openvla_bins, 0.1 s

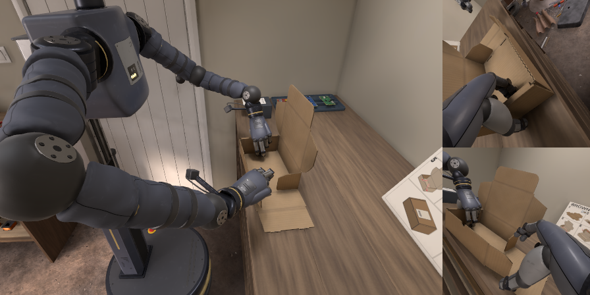R 91 115 688, 25 34 91, 73 -69 5, 83, tips 15 -3 125, 24 96 126, 6 95 125, -10 40 66, -21 39 60. L 151 11 988, 19 76 63, -9 -62 78, 35, tips 13 -19 125, 22 -67 123, 4 -72 125, -10 -44 64, -20 -40 56. Base. Camera 1439, -5 -83 -55

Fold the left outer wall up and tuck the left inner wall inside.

128 128 128 128 128 128 222 128 128 128 128 128 128 128 128 128 128 128 128 128 128 128 128 128 128 128 128 128 105 128 128 128 128 128 128 128 128 128 128 128 129 128 128 128 128 128 128
